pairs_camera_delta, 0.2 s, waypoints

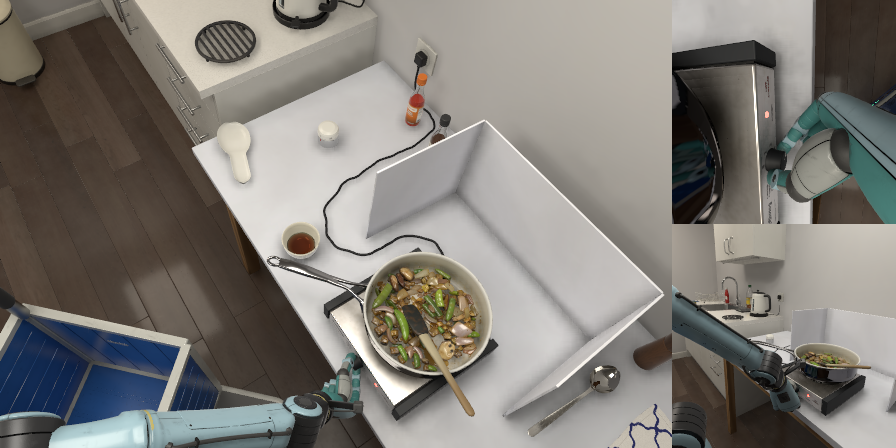R 39 322 1151, 25 -58 77, 26 81 53, 12, tips 18 34 148, 19 74 149, 8 54 74, -12 51 67, -26 50 61. Camera 1195, 3 -50 -87

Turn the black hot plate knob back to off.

position x=+0 y=-1 z=+0 rotation rx=-4.3 ry=+2.1 rz=-1.3 grip=-12 thumb thumb_x=+2 thumb_y=+21 thumb_z=-6 index index_x=+3 index_y=-21 index_z=-7 middle middle_x=+0 middle_y=+0 middle_z=+0 ring ring_x=+0 ring_y=+0 ring_z=+0 little little_x=+0 little_y=+0 little_z=+0
